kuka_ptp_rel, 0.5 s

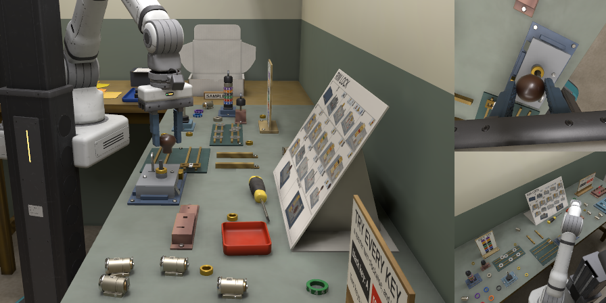R joints 130 36 85 1 61 4, -322 -459 127, 3 1 -100, -72 70 -1, 41. Torso joints 438. Base. Camera -1391 -933 452, 91 28 -29, 30 -95 0

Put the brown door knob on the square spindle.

PTP_REL {A1 0.22, A2 0.36, A3 0.20, A4 -0.45, A5 -1.51, A6 0.36}
GRIP(30.7)
